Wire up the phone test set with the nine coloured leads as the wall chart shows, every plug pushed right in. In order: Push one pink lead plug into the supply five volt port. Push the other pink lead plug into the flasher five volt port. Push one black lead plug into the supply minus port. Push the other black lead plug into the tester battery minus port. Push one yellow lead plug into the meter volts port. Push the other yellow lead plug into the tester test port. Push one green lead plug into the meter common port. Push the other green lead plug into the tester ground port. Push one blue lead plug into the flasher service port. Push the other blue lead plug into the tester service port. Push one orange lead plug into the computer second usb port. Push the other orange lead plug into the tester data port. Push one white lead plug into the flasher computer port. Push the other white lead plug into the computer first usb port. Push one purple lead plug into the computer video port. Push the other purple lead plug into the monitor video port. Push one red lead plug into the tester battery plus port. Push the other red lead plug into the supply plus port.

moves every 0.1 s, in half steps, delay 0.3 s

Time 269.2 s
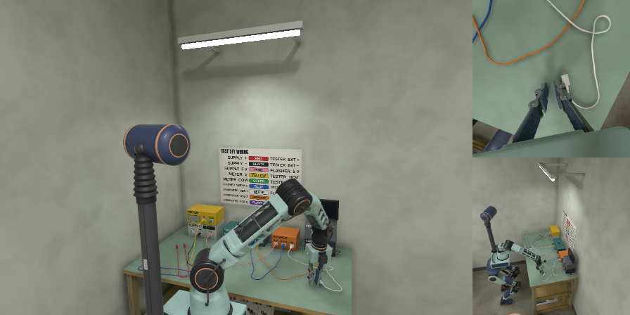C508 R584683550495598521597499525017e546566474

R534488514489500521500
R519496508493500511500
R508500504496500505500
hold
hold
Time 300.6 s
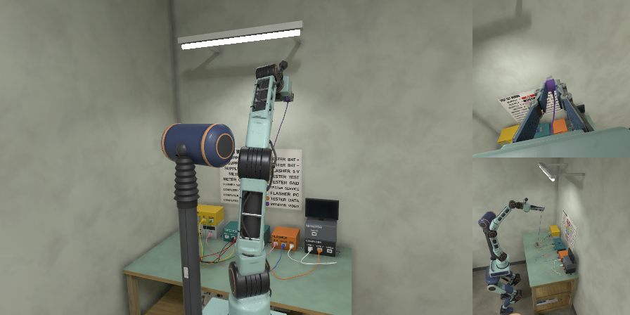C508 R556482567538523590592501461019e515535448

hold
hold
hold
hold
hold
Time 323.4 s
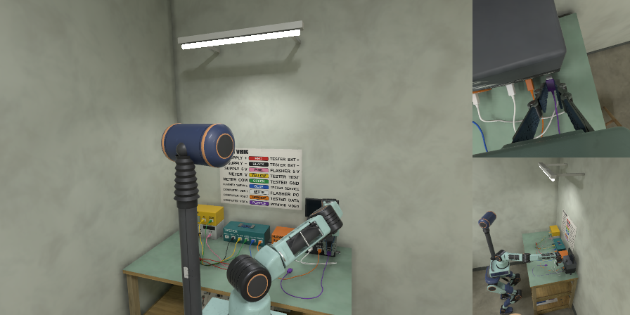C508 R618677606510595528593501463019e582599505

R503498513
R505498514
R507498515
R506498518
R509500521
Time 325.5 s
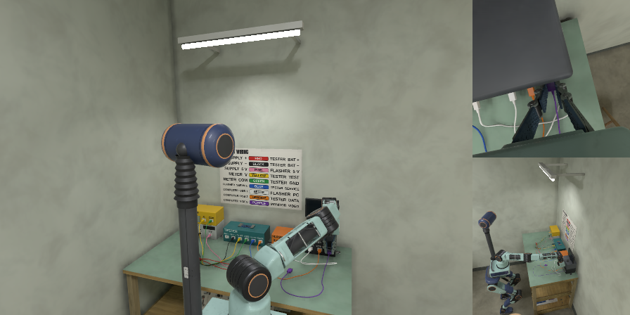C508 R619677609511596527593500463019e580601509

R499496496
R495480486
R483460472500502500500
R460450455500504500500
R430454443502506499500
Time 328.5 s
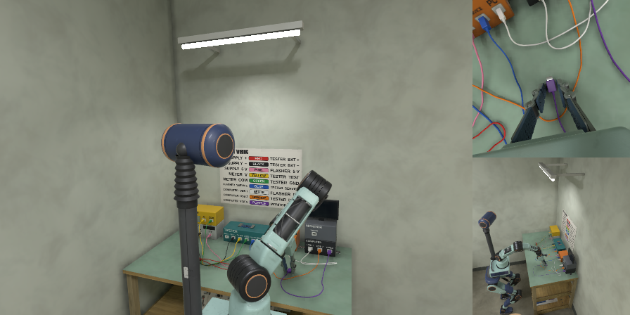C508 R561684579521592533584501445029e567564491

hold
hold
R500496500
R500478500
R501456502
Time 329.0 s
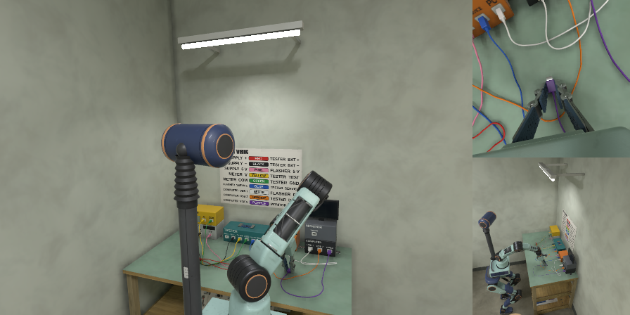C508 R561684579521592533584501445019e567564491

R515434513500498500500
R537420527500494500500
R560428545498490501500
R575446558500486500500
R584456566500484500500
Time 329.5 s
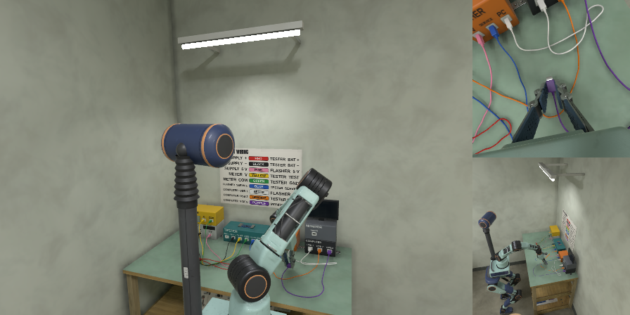C508 R562675580521592533584501446019e566561487

R586458565502486499500
R585458563502486499500
R582460566502486499500
R566480565502490499500
R548498564503494498500
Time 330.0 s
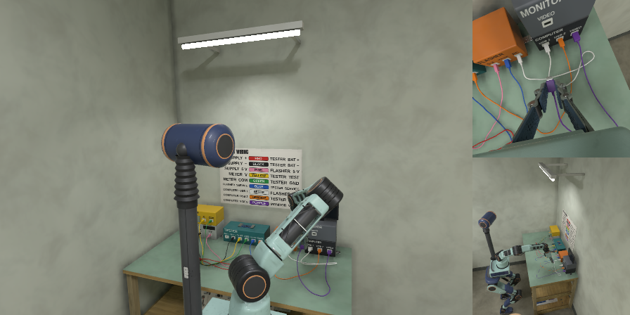C508 R584658596515593534590501457019e577573488

R529508553
R517508538
R509504521
R503502510
hold
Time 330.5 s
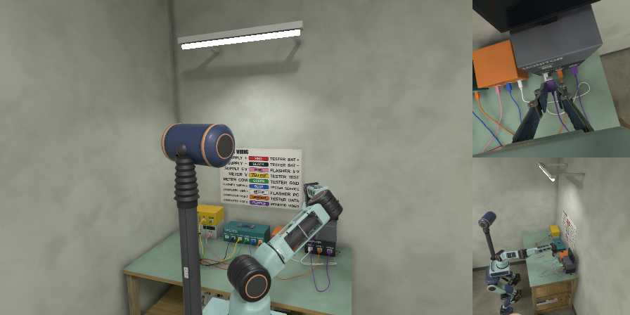C508 R598655611512593536593502464019e578584500

hold
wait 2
R500500503
R501500507
R502500509
R502498509500502500500
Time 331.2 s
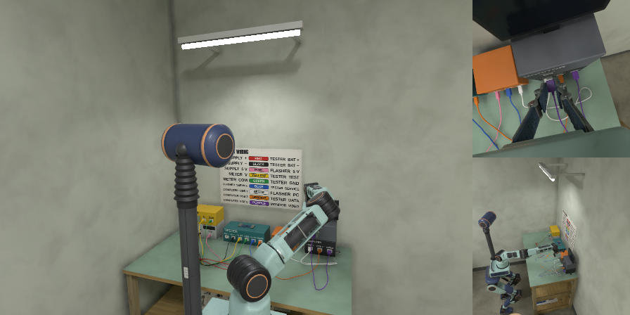C508 R599656613513592536593501463019e578585501

R502500509
R503500510
R503498508
hold
hold
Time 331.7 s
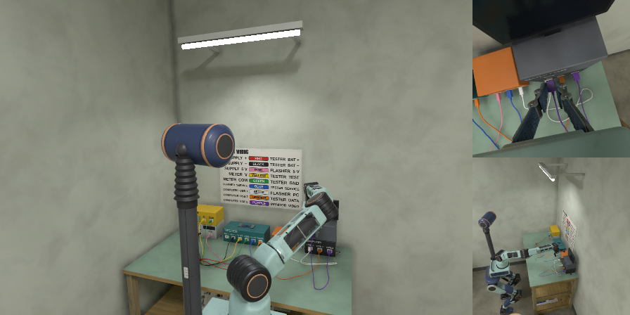C508 R599656615513592536593501463019e577586503

R502498506
R503498508
R505498509
R503498510
R503498510
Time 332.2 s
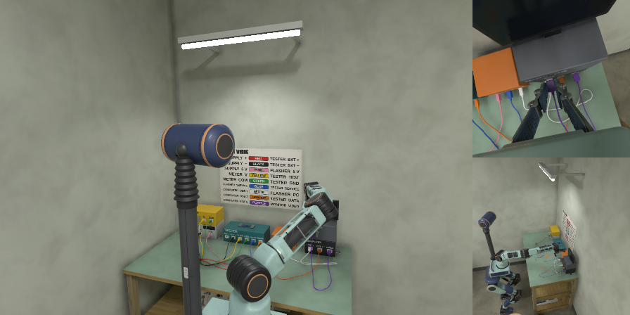C508 R600656615513593535593501463019e576587504

hold
hold
hold
R505500514
R506498518
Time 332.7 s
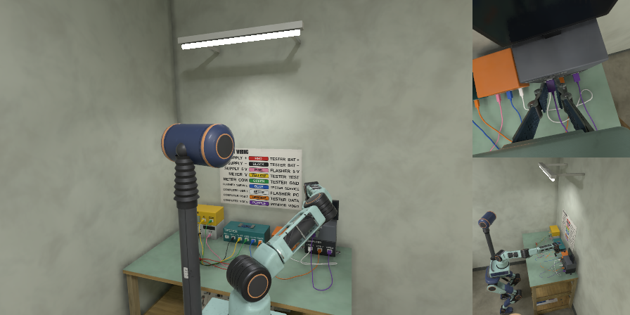C508 R600656616513593535593501462019e576587505

R507500522
R508498519
R508498524
R509500528
R509500528
R510500525508500497500
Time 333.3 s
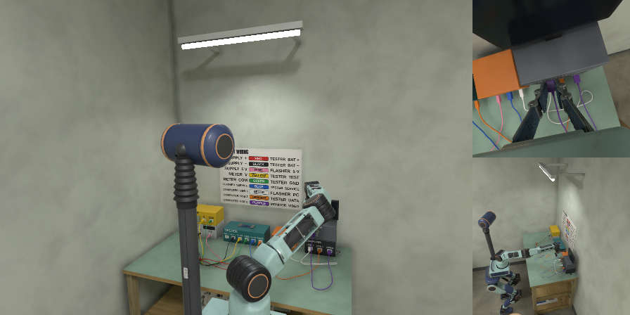C508 R600656617512593533593501463019e575589508

R508500519
R505500516
R504500512
R502500509
R501500504
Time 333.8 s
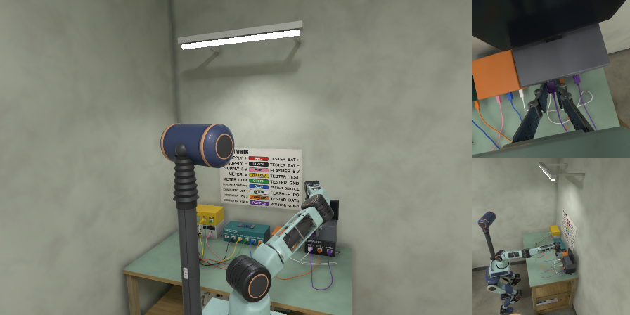C508 R600656617512594533593501463019e575589508

hold
R501498504
hold
hold
R500500500500500500500
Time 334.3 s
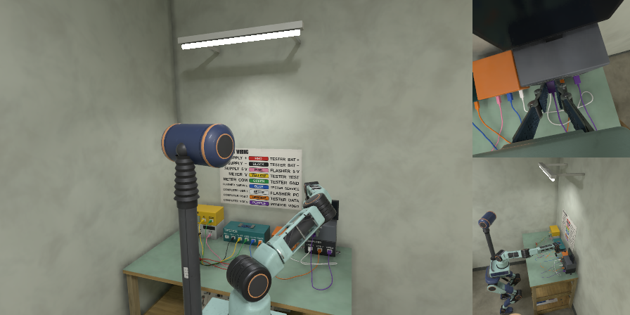C508 R600656617513593535593501463019e576588506

hold
hold
hold
R500500500500500500510
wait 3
R499496498
R495482491502500499500
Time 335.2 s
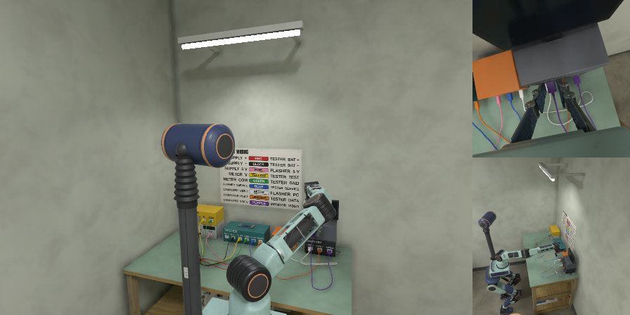C508 R601656617513593535593501463029e576588506

R490462477
R480442455498500501500
R467434435495500504503
R455442419492500503500
R446450408488500504522
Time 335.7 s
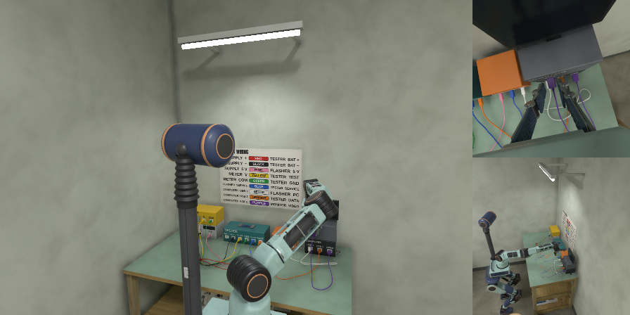C508 R599650614514592536593501463029e576585503

R442456406486500505500
R440456407486500505540
R440458407486500505540
R441458404486500505540
R444458409488500507540
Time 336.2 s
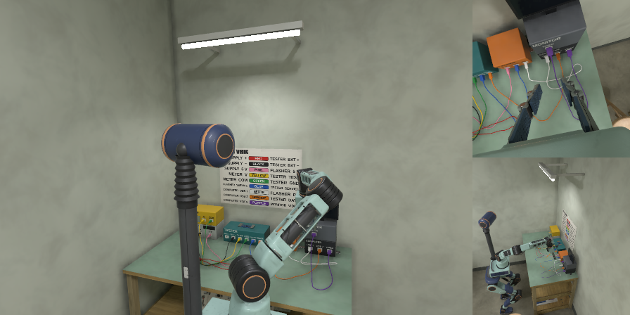C508 R583634589511595528593500463062e572565482

R449462418488500507540
R460474440489498506534
R475484461492498503500
R489492483
hold
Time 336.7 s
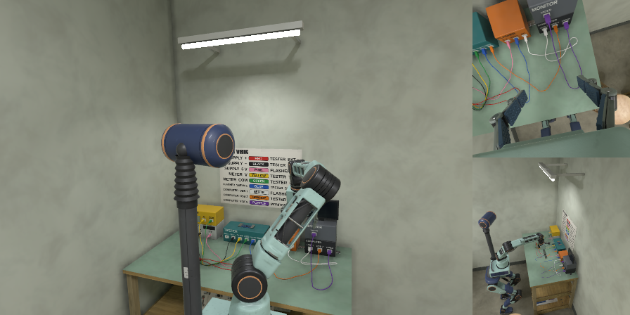C508 R570625568508598520593500463125e566555468

R500500500
hold
hold
R500498500
R502492499500502500500
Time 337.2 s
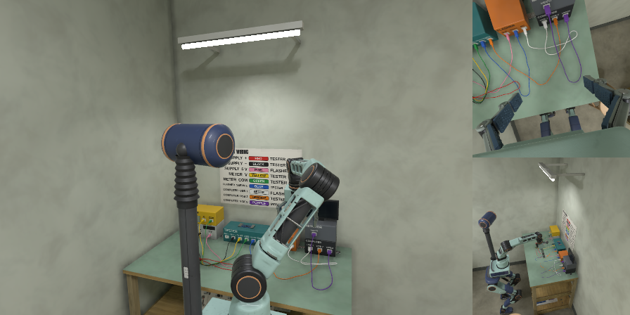C508 R568624565507598518593500464138e564553465

R504486495503502500500
R505478494504502499500
R507472492506502498500
R507466492506502498500
R507460489509502498500
R507454487509502498500e477484467
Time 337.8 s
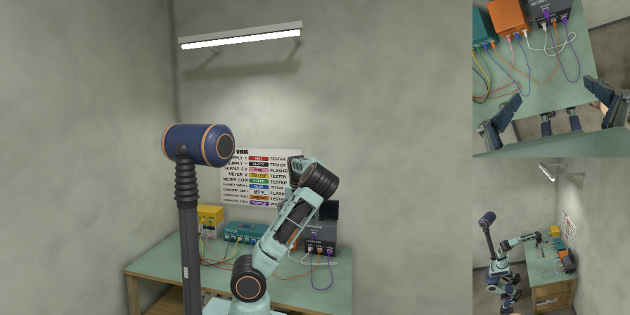C508 R569619563508598520593500462138e562551461

R506452482508502497500e469480466
R505450484509502495500e466480466
R502448483511502494500e463480465
R499446483509500493500e458480469
R498448484507500492500e453478473
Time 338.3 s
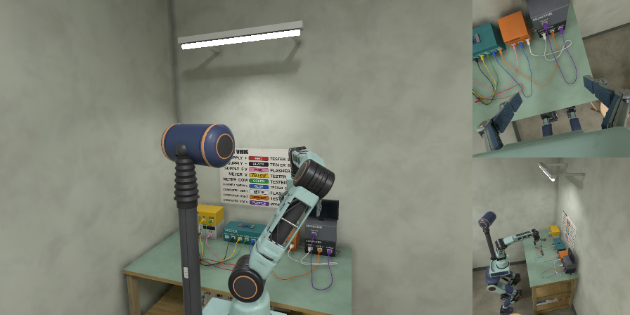C508 R570608560510596527592501461138e557548455

R495450484507502492500e448478475
R492454486505502491500e444478480
R489460489505500491500e441480485
R487466493503500490500e440480491
R486474495501500492500e439482500
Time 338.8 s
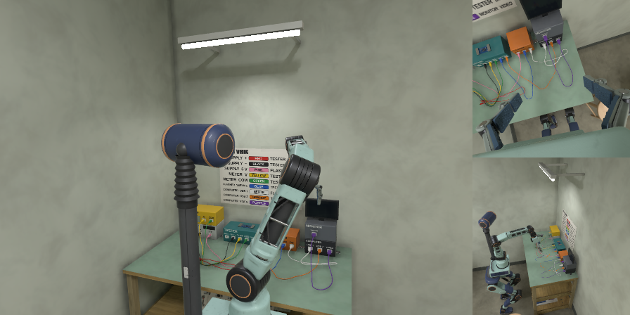C508 R569593555519592535592497460138e542541445

R484482499498498491500e441484508
R484490502497498492500e443484514
R485498507495500494500e445486520
R489508511494500495500e450488527
R490518513494498495500e455492533
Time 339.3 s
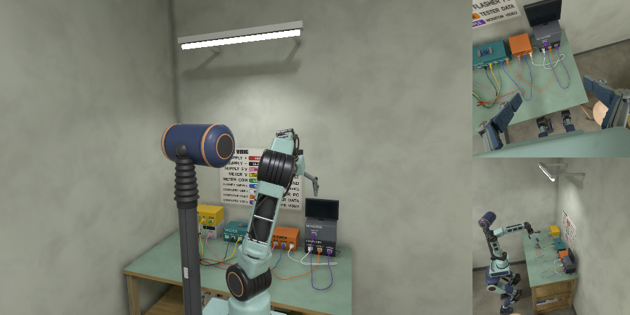C508 R565586554526590536592489461138e526536445

R491526515493498498500e461494535
R495534516491498502500e469496542
R499540518491498502500e479496544
R501544517491500505500e483498544
R503546513492500506500e490500543
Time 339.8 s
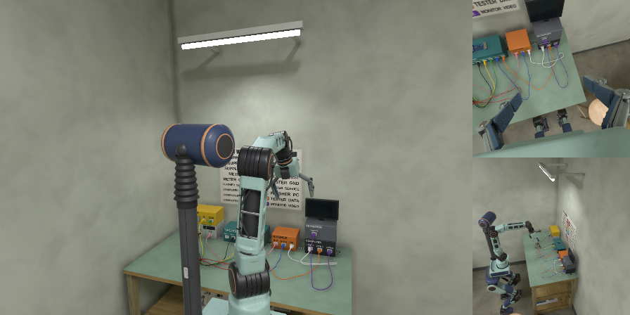C508 R562591557528591531592485463138e516534452

R505548514492500506500
R507552512492500506500
R507550512493500508500
R509548508495500509500e511506534
R511546507496500511500e518506529
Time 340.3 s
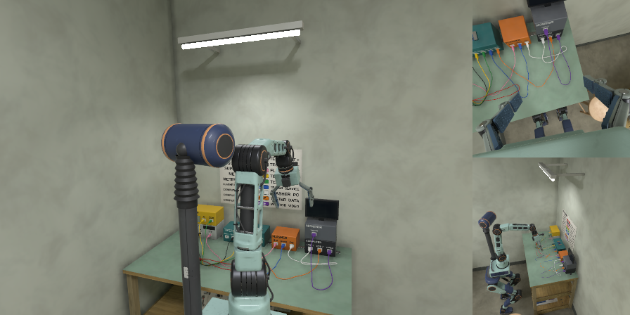C508 R563604562523595523592486465138e512534464

R512544506496502511500e519506528
R508538507497500510500e517504525
R505534504499500508500e515504519
R506530501499502508500e515506516
R506526501499502508500e515506513
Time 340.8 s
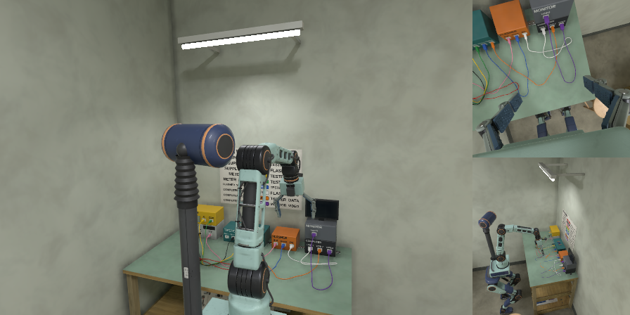C508 R566617564514597518593493465138e517536474

R504520502499500506500e514504512
R504516502499500506500
R503510500
hold
R500502500
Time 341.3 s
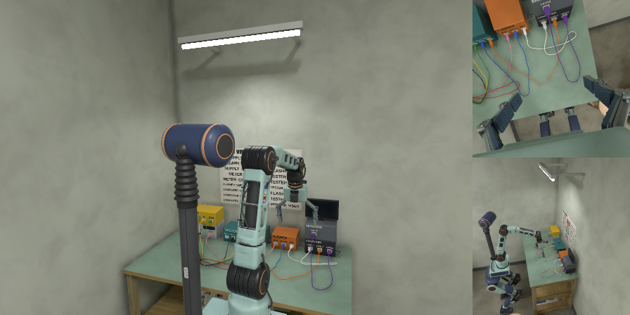C508 R567624565507598517593499464138e520537477

hold
hold
R488510504500486500492
R473522508500470500474
R458536515500454500500
R445544517502440499462
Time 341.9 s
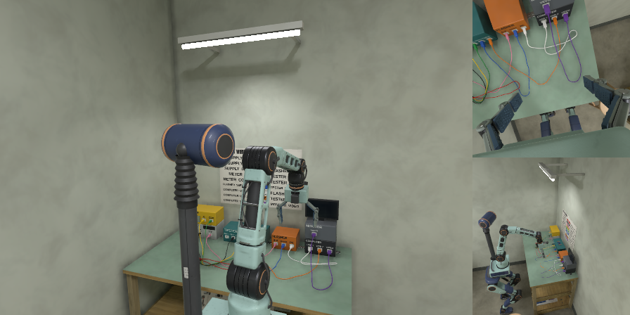C508 R566625565506598517595500468138e521537478

R439550522503432500500
R436552522501428502468
R434554523501426502500
R436552522503428500469
R436552522501428502500
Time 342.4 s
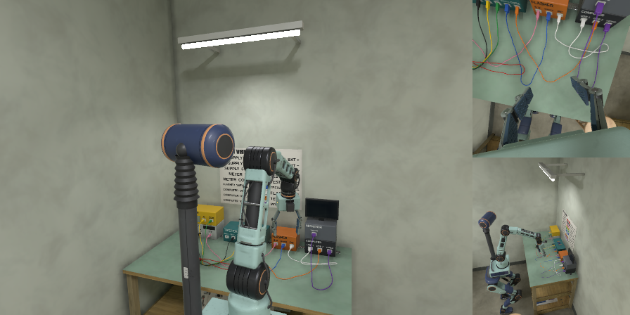C508 R552637570496598518597500523087e522538482

R437552524501428502473
R436552525502428503500
R434552523502428503470
R437558524501432502500
R445562520501440502492
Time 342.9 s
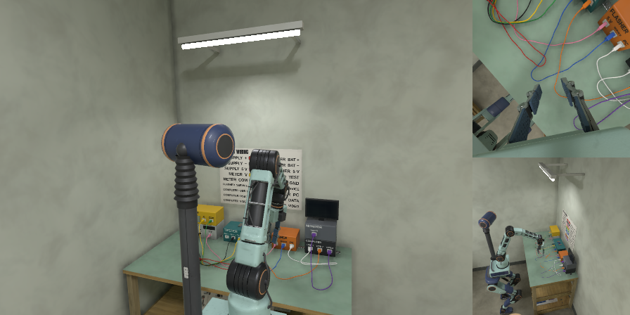C508 R536650576485598513566500576045e525542490

R465556514501462502500
R486546505501484502500
R496526501
R500510500
R502500499502502499500
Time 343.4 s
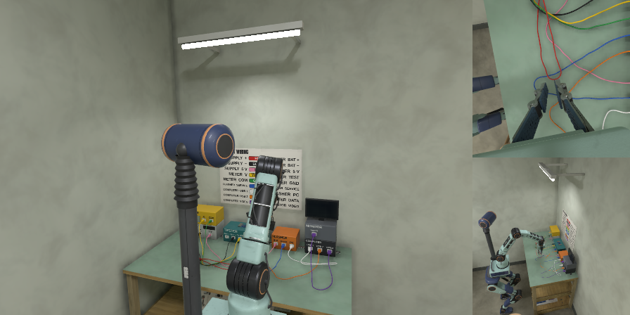C508 R523666581479598504521500598019e530550503

hold
R500500500
hold
hold
B500502500
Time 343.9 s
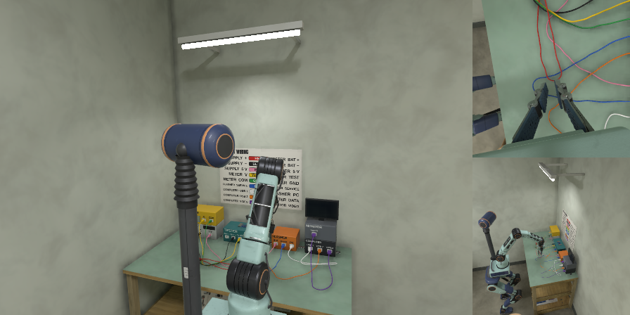C508 R523668581479598505521500598019e531551505

B500505500
B500509500
B500513500
B500517500
B500521500
B500524500
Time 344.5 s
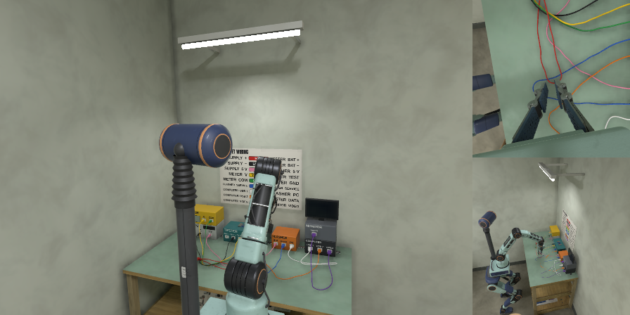C508 R520668582479598505521500598019e529551506

B500526500
B500529500
B500531499
B500533499
B500535500
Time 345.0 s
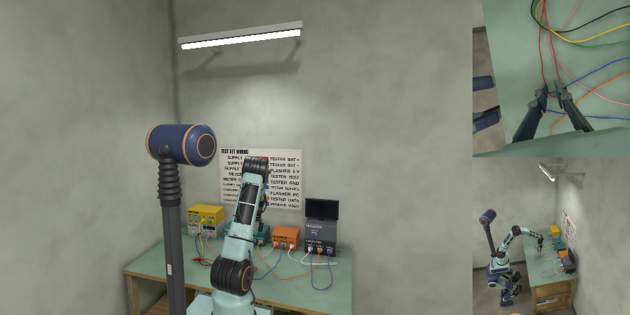C508 R509668587479598505521500598019e519551510

B500536500
B500538500
B501539500
B501539500
B500538499
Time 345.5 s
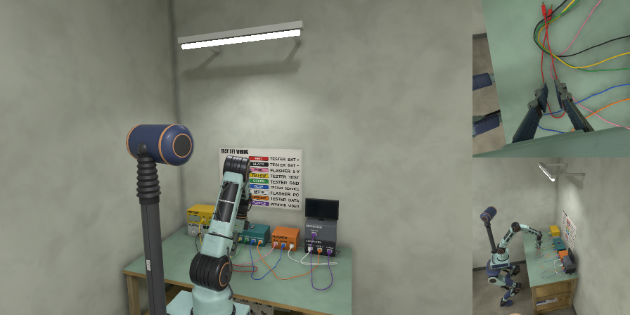C508 R491668593479598505521500598019e502551516

B500538499
B500537500
B500536500
B500535500
B500533500
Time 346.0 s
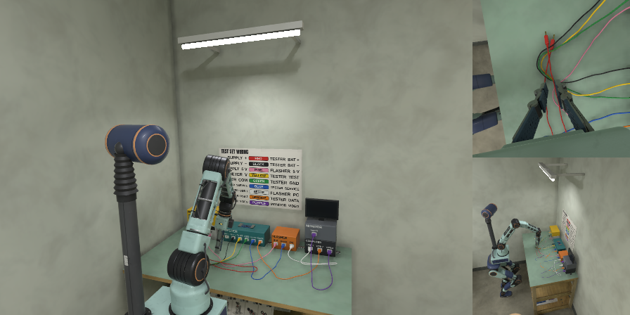C508 R472668601479598505521500598019e482551524

B500530500
B500528499
B500525499
B500521500
B500518500
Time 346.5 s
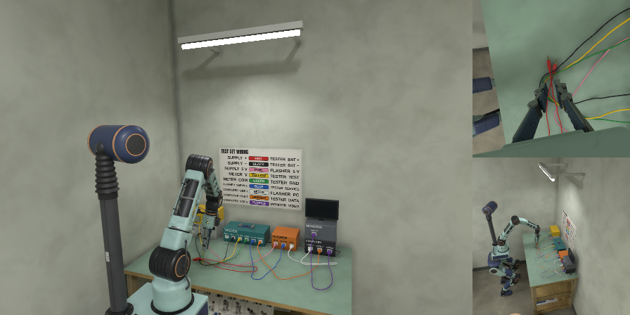C508 R454668608479598505521500598019e462551532

B500515500
B500511500
B500507500
hold
hold
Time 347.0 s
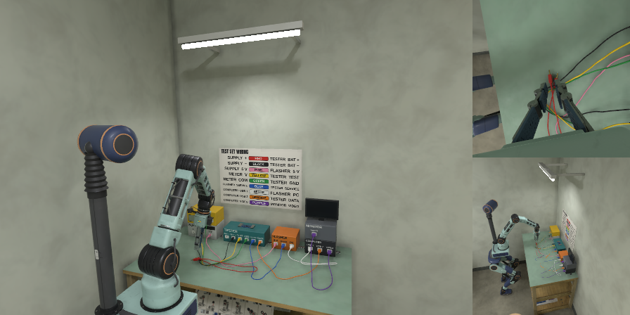C508 R446668611479598505521500598019e455551534

hold
hold
hold
R486518501497506490500
R470536503495514481497
R464550505496514478500
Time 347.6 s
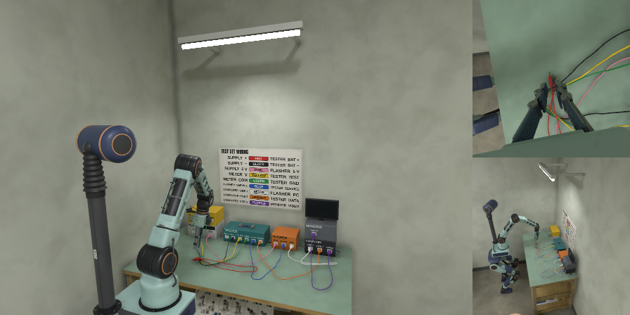C508 R445668611479598505521500598019e453551535

R472554504495512481500
R484550502496508488500
R496538501
R512522496
R521510491
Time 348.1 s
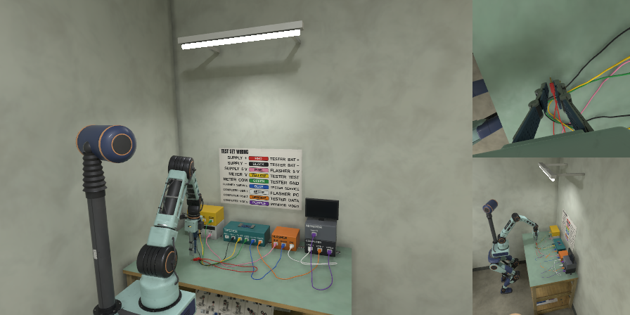C508 R438679612494600502531500595016e443555544

R524502492
R524500492
R516498495
hold
hold
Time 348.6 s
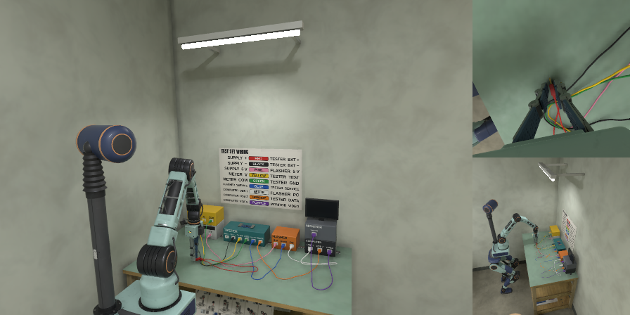C508 R441684611495600502532500595016e445555544

R501500502
hold
hold
hold
hold
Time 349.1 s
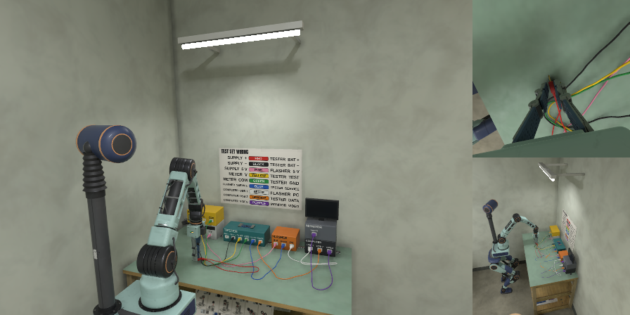C508 R444684611495600502532500595016e446555544

R506504498500496500500
R512506499500492500500
R512504499
hold
hold
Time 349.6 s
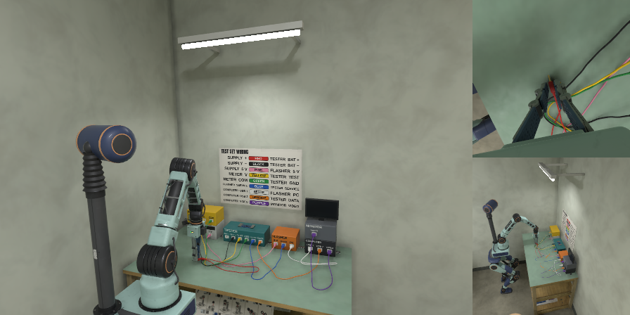C508 R444684611495600502530500595016e446555544

R499500498500500500483
hold
R500500500
hold
hold
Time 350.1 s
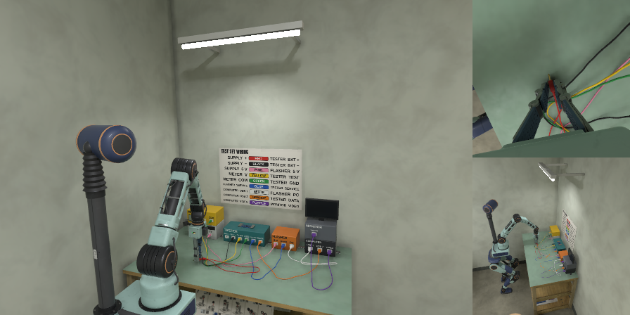C508 R445684610495600502528500596013e447556544

hold
R500478500
R498452501
R500420503502510499500
R501398504500522500500
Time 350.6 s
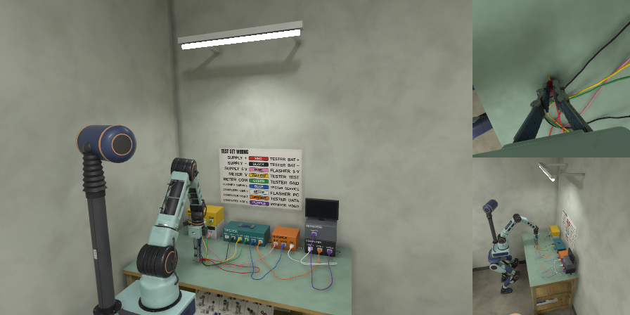C508 R445683610495600501528500596010e447555543

R499378508500540500500
R499372508498554501500
R497370510498560501500
R499366511500562503500
R499368511500560503500
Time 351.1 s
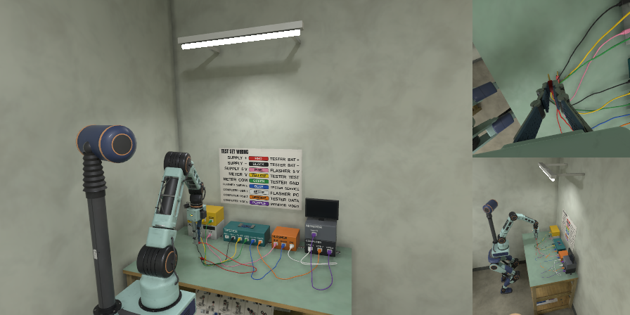C508 R445655612496600504553499585010e442546530

R501366512502558503500
R499366511505554504500
R499370508508550504500
R499368508509546505500
R499368508511544504500
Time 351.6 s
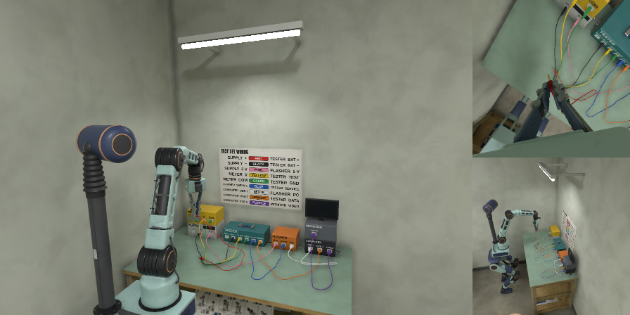C508 R445618614496600508589499545010e438541521

R499368508515542503500
R499372508517536502500
R499376506520530502500
R499378506521526501500
R498380501526520500500
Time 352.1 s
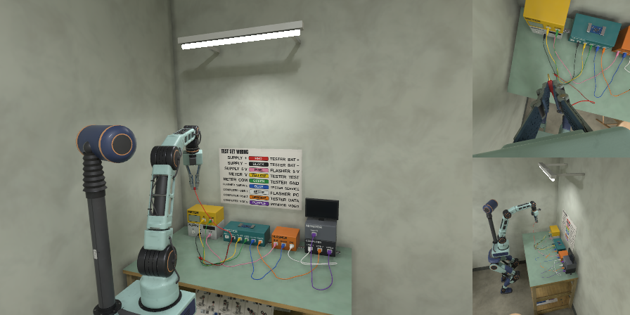C508 R445586616498598520599500510010e436539517

R500386500529516498500
R502388499533510497500
R499392498535506496500
R499396498535502496500
R498398497536500497500
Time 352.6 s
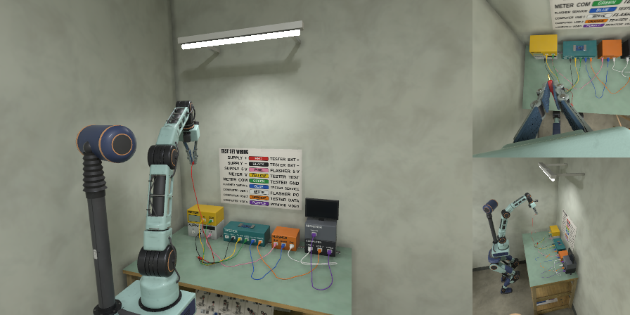C508 R445550616504589545599500490010e434537512

R500402497536500497500
R500402497536500495500
R500404497536500495500
R498406497535500496500
R500408497533500497500
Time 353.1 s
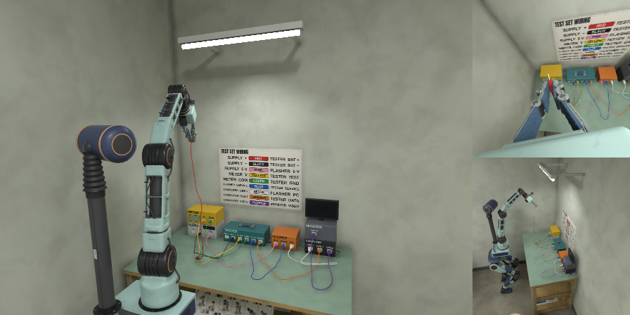C508 R445523615508570571599500488010e433535502

R499410498533500497500
R500412497533500497500
R500412497535500496500
R500414497533500497500
R500420500530500497500
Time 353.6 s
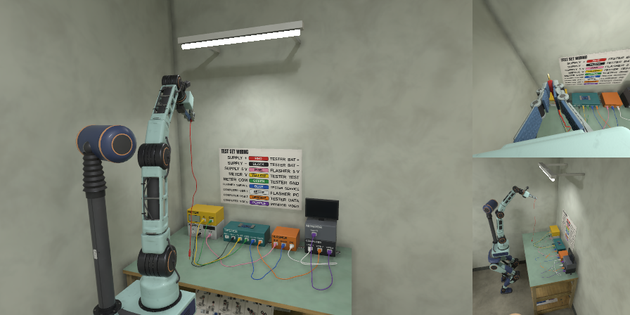C508 R444498614510545589599501489010e432534495

R500432500526500498500
R500450500520500497500
R500474500512500499500
R500492500
hold
